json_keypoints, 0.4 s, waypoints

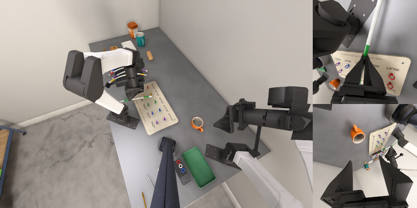R 149 -184 179, 24 67 -71, -73 60 32, 75. L 170 292 76, -32 -19 -93, 83 42 -37, 8. Camera -98 23 628, 46 17 -87, 35 -94 0
{"right": {"points": [120.2, -264.0, 264.1, 183.6, -212.5, 164.2, 113.9, -155.5, 194.5]}, "left": {"points": [208.3, 314.8, 187.3, 181.0, 298.2, 70.8, 158.1, 286.5, 81.1]}}

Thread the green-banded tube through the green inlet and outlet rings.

{"right": {"points": [120.0, -263.9, 264.2, 183.6, -212.5, 164.3, 113.9, -155.5, 194.5]}, "left": {"points": [182.6, 351.1, 158.1, 140.9, 330.0, 47.2, 124.8, 322.5, 56.4]}}
